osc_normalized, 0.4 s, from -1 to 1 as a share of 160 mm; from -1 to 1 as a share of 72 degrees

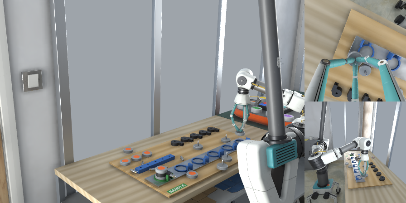R 568 -477 80, 1 -1 -100, 1 100 -1, 4, tips 0 -8 199, 7 4 199, -7 4 199. Base. Camera -555 967 742, 77 -58 -28, -60 -80 1

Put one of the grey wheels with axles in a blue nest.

[-0.115, 0.100, -0.001, 0.000, 0.000, 0.000, 1.00, 0.000, 0.000, 0.000, 0.000, 0.000, 0.000, 0.000, 0.000, 0.000, 0.000, 0.000, 0.000]
